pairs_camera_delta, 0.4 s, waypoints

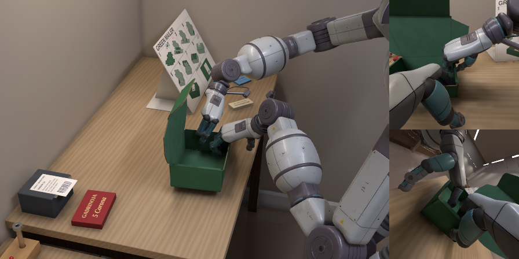R 23 35 1751, -39 85 35, -16 31 -94, 0, tips 19 44 150, 25 68 151, 9 58 77. L 133 60 1732, 2 54 84, 100 -5 1, 83, tips 21 -6 153, 27 -110 154, 6 -110 154. Base. Camera 1028, 1 -84 -54

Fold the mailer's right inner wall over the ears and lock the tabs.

R: position x=-1 y=+29 z=+8 rotation rx=-0.9 ry=+0.0 rz=-0.9 grip=+1 thumb thumb_x=+4 thumb_y=+16 thumb_z=-5 index index_x=+2 index_y=-10 index_z=-5 middle middle_x=+0 middle_y=-2 middle_z=+2 | L: position x=-1 y=+0 z=+6 rotation rx=+0.4 ry=+1.4 rz=+0.3 grip=-1 thumb thumb_x=+0 thumb_y=+0 thumb_z=+0 index index_x=+7 index_y=+1 index_z=+1 middle middle_x=+0 middle_y=+0 middle_z=+0 | base forward=+0 left=+0 turn_left=+0.0
